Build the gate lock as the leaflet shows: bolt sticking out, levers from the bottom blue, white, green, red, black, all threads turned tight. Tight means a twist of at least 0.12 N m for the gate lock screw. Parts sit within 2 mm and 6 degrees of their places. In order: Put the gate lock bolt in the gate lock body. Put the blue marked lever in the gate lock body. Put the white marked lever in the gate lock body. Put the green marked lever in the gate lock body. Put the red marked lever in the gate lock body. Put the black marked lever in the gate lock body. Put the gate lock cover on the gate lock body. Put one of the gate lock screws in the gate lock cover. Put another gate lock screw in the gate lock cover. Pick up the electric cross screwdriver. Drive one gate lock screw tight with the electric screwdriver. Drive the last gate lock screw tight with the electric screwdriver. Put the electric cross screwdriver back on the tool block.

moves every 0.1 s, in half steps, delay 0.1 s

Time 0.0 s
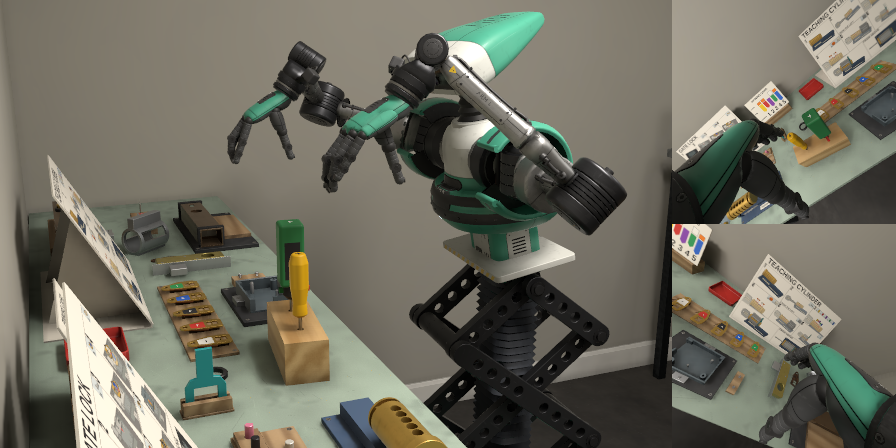C515 R463579678501600500404501471096t515488623i521606624m504606625r487607622l472604602e492562766 L512570572501600500596499529096t515512623i521394624m504394625r487393622l472396602e598576567

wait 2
R502502497498498499500
R507506492496498495500
R513510487494496491500e501498505
R517514480491494488500e503494507
R522516476486492484500e504496509
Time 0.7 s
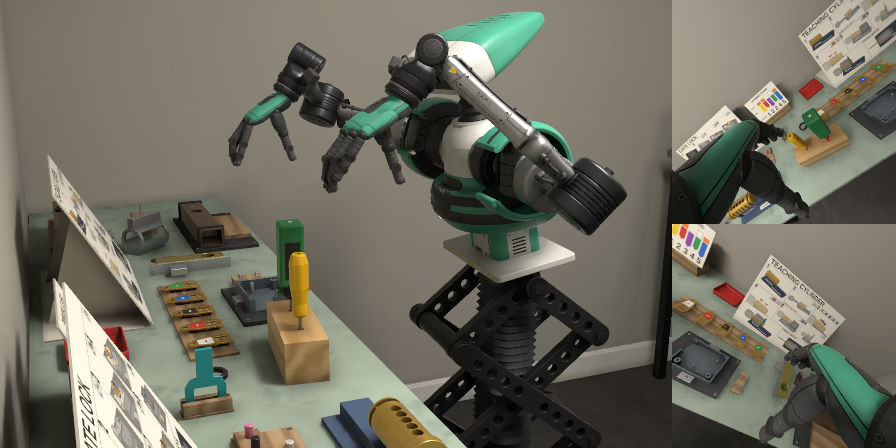C515 R464580677504600498405503470096t515488623i521606624m504606625r487607622l472604602e492562766 L512570571501600500596499529096t515512623i521394624m504394625r487393622l472396602e598576567

R529520471484492481500e502498508 L502498501
R536522468480492476500e503500511
R542520462475492471500e502498513
R546516460471492466500e505496515
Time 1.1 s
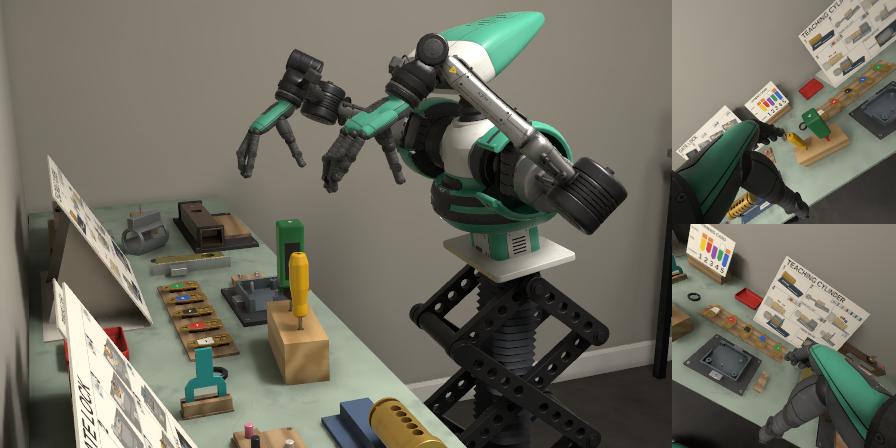C515 R470584671517598488408512464096t515488623i521606624m504606625r487607622l472604602e493561767 L512570572501600500596499529096t515512623i521394624m504394625r487393622l472396602e598576567

R551514458469494462500e504498516
R555508456466498456500e506498518 Le502500501
R556500454462502451500e506500518 Le498504499
R551486454458508446500e509498520 Le498504499
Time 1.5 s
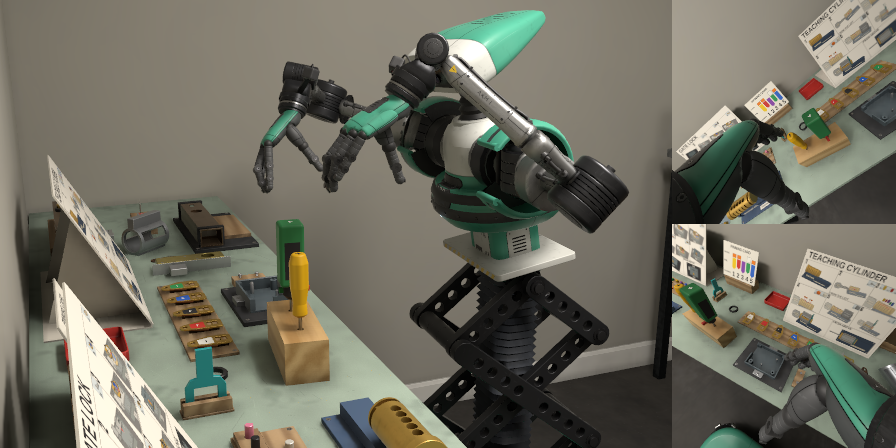C515 R481587662542586470414527456096t515488623i521606624m504606625r487607622l472604602e494561770 L512570572501600500596499529096t515512623i521394624m504394625r487393622l472396602e599575567

R546474455455512440500e511500521
R538462457452516436500e510500522
R522450460451520435500e509500520
R507436462448526436500e511496521
